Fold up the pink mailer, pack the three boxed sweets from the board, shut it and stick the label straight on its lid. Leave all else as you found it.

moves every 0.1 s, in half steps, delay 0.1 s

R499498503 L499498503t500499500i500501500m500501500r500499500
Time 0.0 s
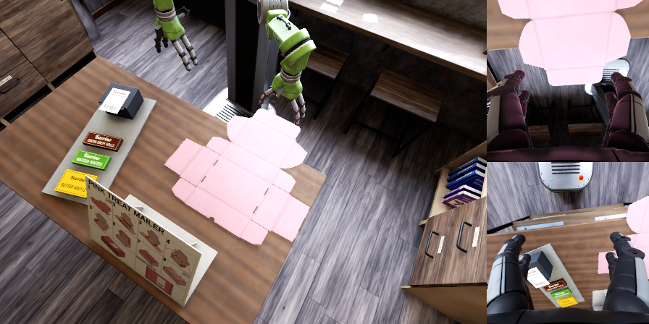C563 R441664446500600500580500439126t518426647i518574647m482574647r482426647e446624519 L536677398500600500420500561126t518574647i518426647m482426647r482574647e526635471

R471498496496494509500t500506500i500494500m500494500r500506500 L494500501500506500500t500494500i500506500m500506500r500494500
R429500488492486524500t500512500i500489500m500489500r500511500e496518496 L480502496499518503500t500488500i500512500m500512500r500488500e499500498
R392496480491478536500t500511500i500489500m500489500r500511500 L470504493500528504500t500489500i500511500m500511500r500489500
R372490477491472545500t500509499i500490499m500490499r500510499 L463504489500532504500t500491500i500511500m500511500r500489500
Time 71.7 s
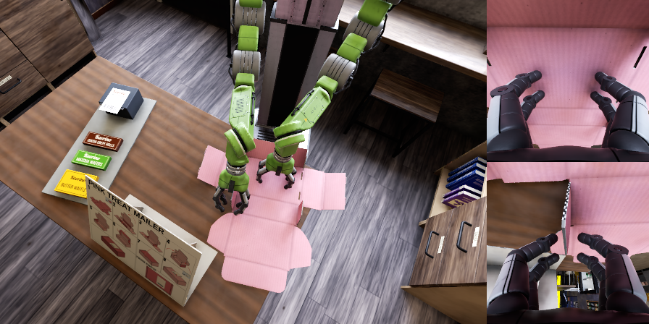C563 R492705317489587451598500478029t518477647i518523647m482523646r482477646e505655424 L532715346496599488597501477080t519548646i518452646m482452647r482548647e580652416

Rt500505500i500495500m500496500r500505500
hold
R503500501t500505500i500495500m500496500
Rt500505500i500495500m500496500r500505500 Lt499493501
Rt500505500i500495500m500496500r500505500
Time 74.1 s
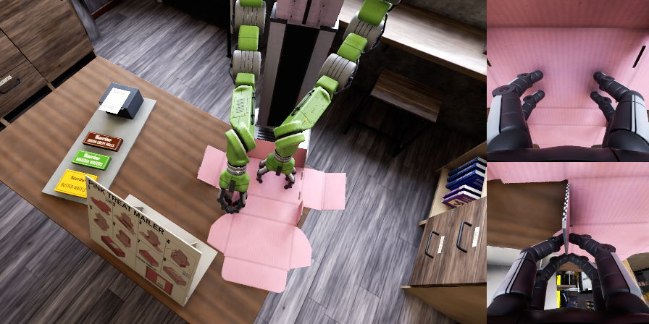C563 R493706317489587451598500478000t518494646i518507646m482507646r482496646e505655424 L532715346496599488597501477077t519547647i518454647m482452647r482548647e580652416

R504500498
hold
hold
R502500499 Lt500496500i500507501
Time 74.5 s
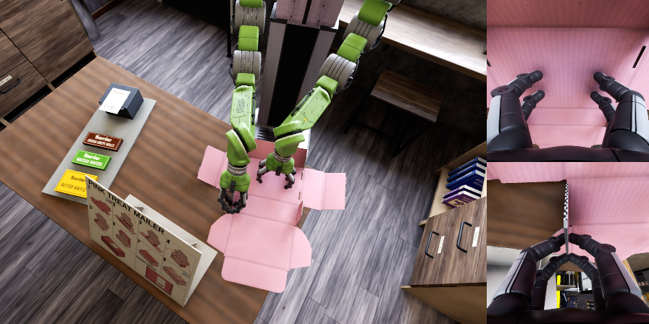C563 R493706316489587451598500478000t518494646i518507646m482507646r482496646e505655424 L532715346496599487597501477078t519547647i518453646m482452647r482548647e580652416

hold
Lt500497500
Li500506501
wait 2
R500498500
Li500505502
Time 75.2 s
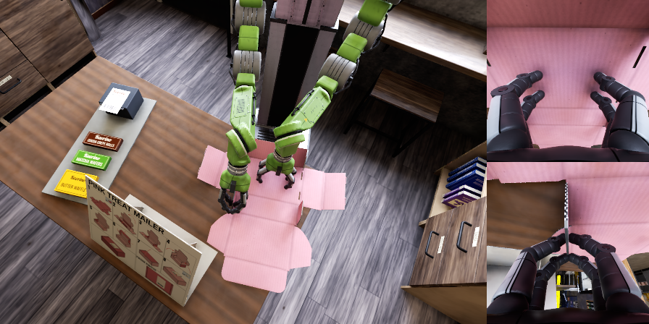C563 R494706316489587451598500478000t518494646i518507646m482507646r482496646e505655424 L532715346496599488597501477078t518547646i518453646m482452647r482548647e580652416

R500498500
R500498500 Lt500498501
Li500504502
R500496500
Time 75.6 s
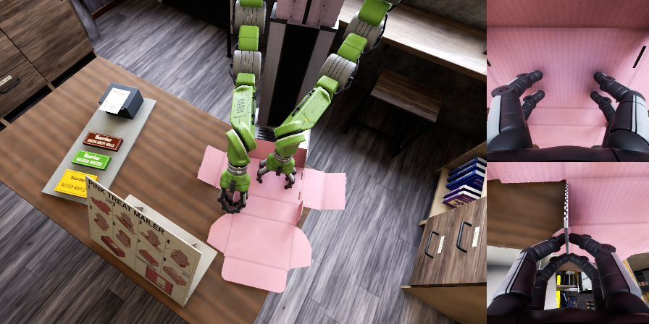C563 R493705317489587451598500478000t518494646i518507646m482507646r482496646e505655424 L532715346496599488597501477078t518547646i518453647m482452647r482548647e580652416

R501490506496498502500 Li500504501
R504482513495498503500 Lt500499500
R505476520494500501500 Li500503501
R505476524492500502500
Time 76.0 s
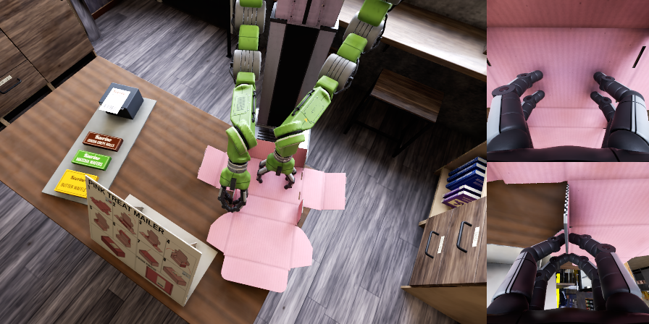C563 R494704318489585449598500479000t518494646i518507646m482507646r482496646e505656426 L532715346496599488597501477078t518547647i518453647m482452647r482548647e580652416

R506476530492500502500
R509478536492500502500
R511484539492500502500 Li500502502
R510490542492500502500 Lt500500501i500502502
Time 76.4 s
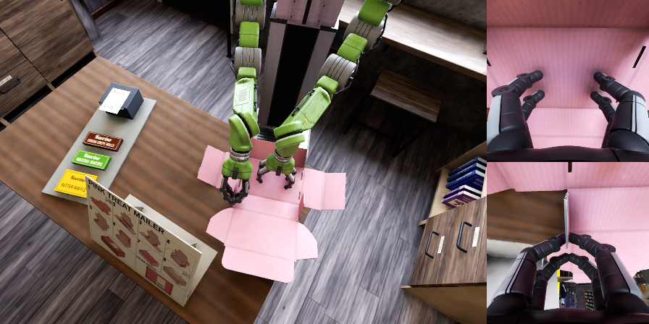C563 R495699323488582444598500479000t518494646i518507646m482507646r482496646e506659435 L532715346496599488597501477078t519547646i518453647m482452647r482548647e580652416

R511496544492500502500 Li500501501
R511504544492500502500
R510510542493500504500
R512516541495500503500
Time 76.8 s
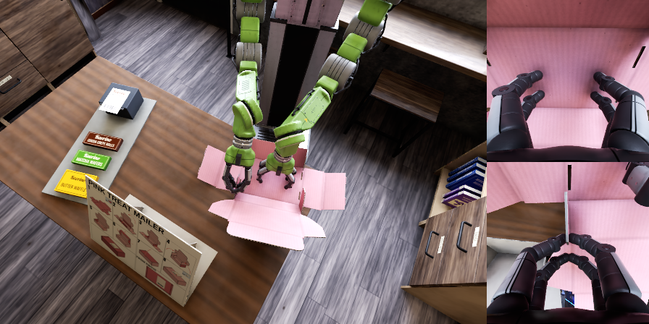C563 R497697331487577438598500479000t518494646i518507646m482507646r482496646e507663446 L532715346496599488597501477078t518547647i518453647m482452647r482548647e580652416

R510520538494500501500 Li500500501
R508524534494500501500 Lt500501500
R506528530495500503500
R506530526496500502500
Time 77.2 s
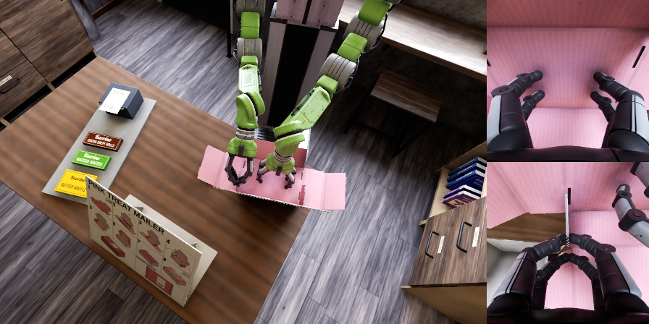C563 R498698338486573433598500479000t518494646i518507646m482507646r482496646e508666456 L532715346496599487597501477078t518547647i518453647m482452647r482548647e580652416

R504530518 Li500499501
R503528510 Lt500502500
R500524504
L504524504501500497500
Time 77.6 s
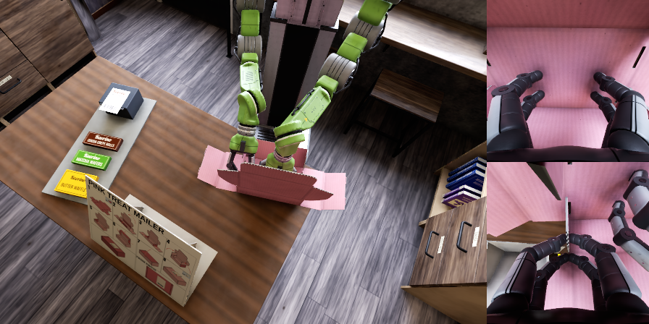C563 R499701342485571431598500479000t518494646i518507646m482507646r482496646e508668461 L532715346496599487597501477078t518547647i518453647m482452647r482548647e580652416

Li500498501
hold
L505516506497500499500t500498501i500502501m500502500r500498500
L506480508483500502500t500492500i500508500m500508500r500492500
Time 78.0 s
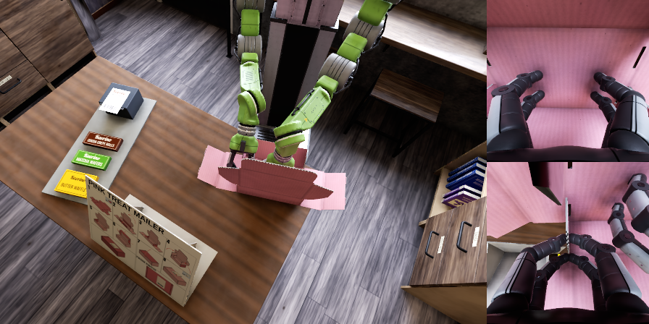C563 R499701343485571431598500479000t518494646i518507646m482507646r482496646e508668462 L532715346496599488597501477078t518547646i518453647m482452647r482548647e579652416

L506436508469500504500t500489500i500512500m500511500r500488500
L508398507460498509500t500490500i500511500m500512500r500488500
L517394512460498509500t500489500i500512500m500512500r500488500
L538410521460500509500t500488500i500512500m500512500r500488500
